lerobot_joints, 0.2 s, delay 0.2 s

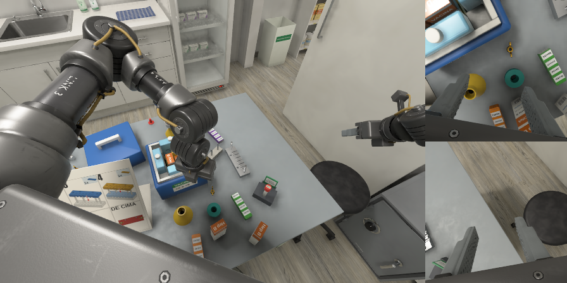R joints 106 44 -124 102 -37 -14 -56, 647 -280 304, 54 20 -81, 35 -94 0, 50. L joints 92 20 -117 130 -70 -21 18, 386 163 194, 11 0 -99, 1 -100 0, 70. Torso joints 882. Base. Head 19 52. Camera 121 24 770, 58 20 -79, 32 -95 0
{"right_j1.pos": 106.3, "right_j2.pos": 43.6, "right_j3.pos": -123.9, "right_j4.pos": 102.3, "right_j5.pos": -36.7, "right_j6.pos": -14.1, "right_j7.pos": -55.5, "right_grip.pos": 46, "left_j1.pos": 92.3, "left_j2.pos": 20.0, "left_j3.pos": -116.9, "left_j4.pos": 130.2, "left_j5.pos": -70.1, "left_j6.pos": -20.9, "left_j7.pos": 18.0, "left_grip.pos": 64, "t1.pos": 881.7, "forward.pos": 0.0, "left.pos": 0.0, "turn_left.pos": 0.0, "pan.pos": 18.9, "tilt.pos": 52.1}

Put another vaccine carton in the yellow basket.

{"right_j1.pos": 105.9, "right_j2.pos": 43.7, "right_j3.pos": -123.6, "right_j4.pos": 102.3, "right_j5.pos": -36.7, "right_j6.pos": -14.3, "right_j7.pos": -55.8, "right_grip.pos": 46, "left_j1.pos": 92.1, "left_j2.pos": 7.5, "left_j3.pos": -120.9, "left_j4.pos": 131.5, "left_j5.pos": -69.9, "left_j6.pos": -22.4, "left_j7.pos": 49.5, "left_grip.pos": 64, "t1.pos": 883.7, "forward.pos": 0.0, "left.pos": 0.0, "turn_left.pos": 0.0, "pan.pos": 18.9, "tilt.pos": 52.0}
